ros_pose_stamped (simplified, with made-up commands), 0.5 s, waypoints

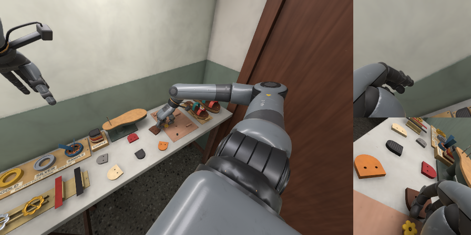R 455 -389 12, -1 -1 -100, 46 89 -1, 15, tips 17 24 107, 26 68 109, 6 44 75, -13 40 67. L 603 -52 340, 0 0 -100, -100 0 0, 96, tips 17 13 122, 29 -106 123, 6 -107 125, -18 -107 121. Camera 103 -64 538, 46 -55 -69, -77 -64 0
right_pose: {position: {x: 0.4548, y: -0.3895, z: 0.0115}, orientation: {x: -0.234, y: -0.972, z: 0.003, w: 0.002}}
right_gripper: {position: 0.0154}
right_thumb: {thumb_x: 0.0171, thumb_y: 0.0242, thumb_z: 0.1071}
right_index: {index_x: 0.0259, index_y: 0.0684, index_z: 0.1090}
right_middle: {middle_x: 0.0056, middle_y: 0.0438, middle_z: 0.0747}
right_ring: {ring_x: -0.0131, ring_y: 0.0400, ring_z: 0.0665}
left_pose: {position: {x: 0.6031, y: -0.0524, z: 0.3396}, orientation: {x: -0.707, y: 0.707, z: 0.000, w: 0.000}}
left_gripper: {position: 0.0960}
left_thumb: {thumb_x: 0.0168, thumb_y: 0.0126, thumb_z: 0.1220}
left_index: {index_x: 0.0291, index_y: -0.1060, index_z: 0.1235}
left_middle: {middle_x: 0.0056, middle_y: -0.1069, middle_z: 0.1246}
left_ring: {ring_x: -0.0180, ring_y: -0.1070, ring_z: 0.1210}

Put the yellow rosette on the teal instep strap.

right_pose: {position: {x: 0.4548, y: -0.3896, z: 0.0118}, orientation: {x: -0.234, y: -0.972, z: 0.004, w: 0.002}}
right_gripper: {position: 0.0057}
right_thumb: {thumb_x: 0.0171, thumb_y: 0.0292, thumb_z: 0.1081}
right_index: {index_x: 0.0245, index_y: 0.0591, index_z: 0.1091}
right_middle: {middle_x: 0.0056, middle_y: 0.0438, middle_z: 0.0749}
right_ring: {ring_x: -0.0131, ring_y: 0.0401, ring_z: 0.0664}
left_pose: {position: {x: 0.6031, y: -0.0523, z: 0.3396}, orientation: {x: -0.707, y: 0.707, z: 0.000, w: 0.000}}
